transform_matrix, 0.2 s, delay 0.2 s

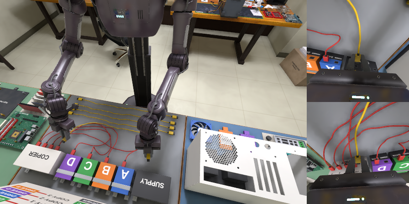R 507 -352 829, 36 -13 -92, 34 94 0, 17. L 593 81 829, 29 1 -96, 0 100 1, 17. Base. Camera 782 101 1540, -58 0 -82, -1 100 1
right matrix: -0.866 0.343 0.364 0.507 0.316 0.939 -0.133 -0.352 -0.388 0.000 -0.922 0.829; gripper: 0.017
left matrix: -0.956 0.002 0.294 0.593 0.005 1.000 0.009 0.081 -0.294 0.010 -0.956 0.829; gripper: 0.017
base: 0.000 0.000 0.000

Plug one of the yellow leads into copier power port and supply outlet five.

right matrix: -0.903 0.208 0.376 0.537 0.192 0.978 -0.080 -0.349 -0.384 0.000 -0.923 0.813; gripper: 0.000
left matrix: -0.938 0.185 0.292 0.621 0.177 0.983 -0.052 0.059 -0.297 0.003 -0.955 0.811; gripper: 0.000
